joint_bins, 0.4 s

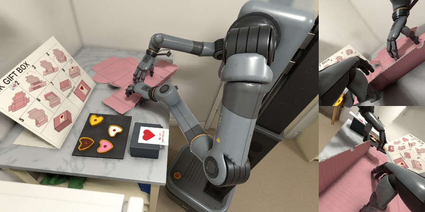R joints 23 15 -29 88 55 -75 -56, 523 -15 17, 3 4 -100, 2 100 4, 96, tips 16 -12 121, 29 107 123, 6 102 126, -18 106 121. L joints -21 37 -38 119 -44 -39 72, 438 162 51, 42 -3 -91, -91 4 -42, 57, tips 17 -14 124, 27 -85 125, 6 -89 125, -16 -86 121. Torso joints 734. Base. Camera 33 660 646, 35 -61 -71, -84 -55 6

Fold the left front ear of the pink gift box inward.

128 128 128 128 128 128 128 225 129 128 128 128 128 128 128 131 128 128 128 128 163 129 124 107 158 122 121 146 128 126 128 128 129 128 128 129 127 128 131 128 129 128 128 128
